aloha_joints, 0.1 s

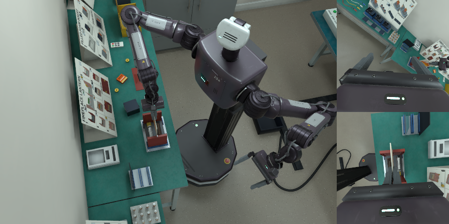R joints 107 54 -123 131 -49 -7 -85, 376 -114 235, 14 31 -94, 91 -41 0, 2. L joints 101 142 -64 139 -71 34 -68, 290 416 471, 66 -25 -70, 2 -93 36, 110. Torso joints 911. Base. Camera 780 498 1748, -28 -35 -89, -80 60 2
[1.760, 2.474, -1.115, 2.424, -1.247, 0.592, -1.189, 1.00, 1.860, 0.945, -2.146, 2.284, -0.852, -0.126, -1.482, 0.02, 0.911, 0.000, 0.000, 0.000]

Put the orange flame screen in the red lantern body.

[1.760, 2.476, -1.114, 2.425, -1.247, 0.593, -1.189, 1.00, 1.842, 0.995, -2.161, 2.294, -0.808, -0.141, -1.537, 0.00, 0.911, 0.000, 0.000, 0.000]
